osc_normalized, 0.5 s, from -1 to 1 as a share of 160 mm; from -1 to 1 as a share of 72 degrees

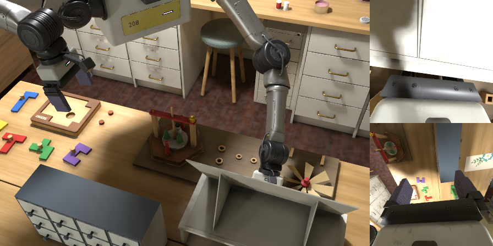R 389 -343 525, 18 12 -98, 66 -75 3, 94. L 640 83 31, 48 -54 -69, -75 -66 0, 50. Base. Camera 1169 -419 1149, -63 30 -72, 47 88 -5

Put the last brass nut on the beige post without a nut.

[0.000, 0.000, 0.000, 0.000, 0.000, 0.000, -1.00, 0.002, -0.003, -0.007, 0.000, 0.000, 0.000, 0.62, 0.000, 0.000, 0.000]
